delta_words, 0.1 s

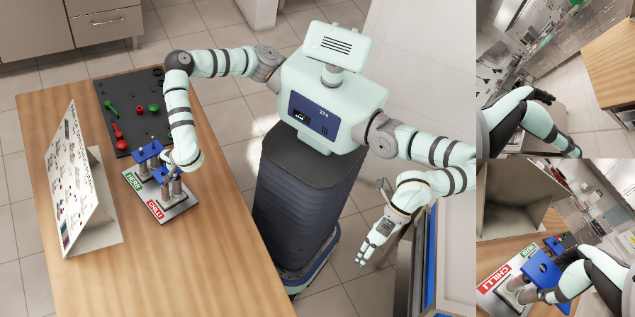R -138 1350 934, 1 100 1, -62 0 79, 47, tips 13 9 105, 17 68 105, 3 69 105. L 406 1178 595, 0 100 0, 62 0 79, 81, tips 13 10 103, 18 -89 104, 3 -90 105. Base. Camera 1544, 5 81 59, 100 -6 0

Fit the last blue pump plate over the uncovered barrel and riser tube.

R down 13 away 1 tipaway 0 close 14t501522497i500485498m500492499 L right 0
